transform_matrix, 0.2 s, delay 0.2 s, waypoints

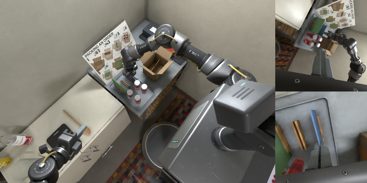R 599 -165 81, 0 1 -100, -3 -100 -1, 2. L 470 277 417, 29 -71 -64, 24 -59 77, 0. Base. Camera 231 168 1036, 24 -26 -93, -77 -63 -2
right matrix: 0.999 -0.034 -0.002 0.599 -0.034 -0.999 0.005 -0.165 -0.002 -0.005 -1.000 0.081; gripper: 0.002
left matrix: 0.927 0.238 0.288 0.470 0.374 -0.595 -0.712 0.277 0.002 0.768 -0.641 0.417; gripper: 0.000
base: 0.000 0.000 0.000

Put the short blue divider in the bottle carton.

right matrix: 0.999 -0.038 -0.004 0.599 -0.038 -0.999 0.008 -0.164 -0.004 -0.008 -1.000 0.135; gripper: 0.004
left matrix: 0.927 0.238 0.288 0.471 0.374 -0.595 -0.711 0.278 0.002 0.768 -0.641 0.417
